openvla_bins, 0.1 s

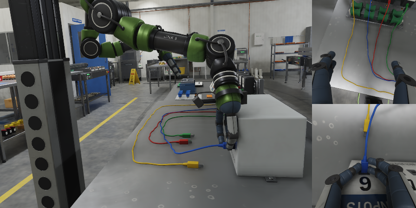R 186 100 634, 8 96 26, 1 -26 97, 10, tips 0 -13 144, 12 16 146, -12 13 146. L 115 -160 1290, 55 82 16, -4 22 -97, 126, tips 0 75 145, 12 -74 147, -12 -74 147. Base. Camera 1160, -6 -98 -20

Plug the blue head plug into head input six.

129 129 128 128 128 128 0 128 128 128 128 128 128 128 128 128 129 128 128 128 128 128 255 128 128 128 128 128 128 128 128 128 128 128 128
